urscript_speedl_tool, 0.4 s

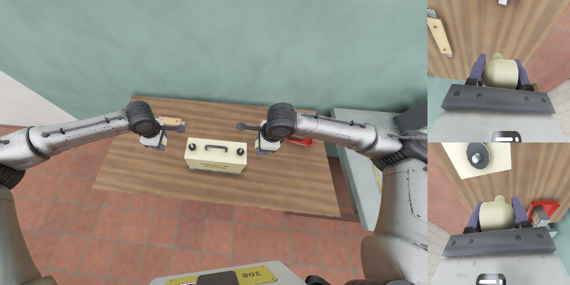R 184 505 213, 0 100 0, 10 0 99, 47. L -213 524 237, 0 100 0, -11 0 -99, 47. Base. Head -7 66. Camera 737, 0 91 41, 100 0 0

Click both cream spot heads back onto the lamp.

speedl(in_tool([0.150, -0.040, -0.083, -0.01, 0.00, 0.00]), a=5) # right
rq_move(154) # right
speedl(in_tool([0.220, 0.001, -0.122, 0.00, -0.01, -0.02]), a=5) # left
rq_move(154) # left
set_base([0.000, 0.000, 0.000])
set_head([0.00, 0.00])
